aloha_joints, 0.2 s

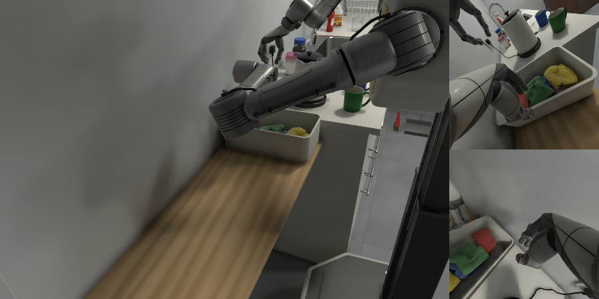R joints 92 96 -124 134 29 -34 80, 530 -370 333, 0 1 -100, 98 17 0, 25, tips 15 30 134, 25 71 135, 7 71 135, -11 71 131. L joints 61 24 -76 105 63 -50 1, 502 -141 207, -1 -2 -100, 0 100 -2, 42, tips 14 -22 134, 25 -80 135, 7 -80 135, -11 -80 132. Torso joints 919. Camera 139 1014 818, 35 -77 -54, -92 -38 -6
[1.061, 0.424, -1.325, 1.841, 1.098, -0.881, 0.020, 0.41, 0.014, -0.022, 0.134, 0.025, -0.080, 0.135, 0.007, -0.080, 0.135, -0.011, -0.080, 0.132, 1.602, 1.684, -2.160, 2.331, 0.514, -0.585, 1.401, 0.24, 0.015, 0.030, 0.134, 0.025, 0.071, 0.135, 0.007, 0.071, 0.135, -0.011, 0.071, 0.131, 0.919]

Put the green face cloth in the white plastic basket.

[1.060, 0.360, -1.330, 1.777, 1.071, -0.862, 0.023, 0.41, 0.014, -0.022, 0.134, 0.025, -0.080, 0.135, 0.007, -0.080, 0.135, -0.011, -0.080, 0.132, 1.602, 1.684, -2.160, 2.332, 0.514, -0.585, 1.401, 0.24, 0.015, 0.030, 0.134, 0.025, 0.071, 0.135, 0.007, 0.071, 0.135, -0.011, 0.071, 0.131, 0.919]
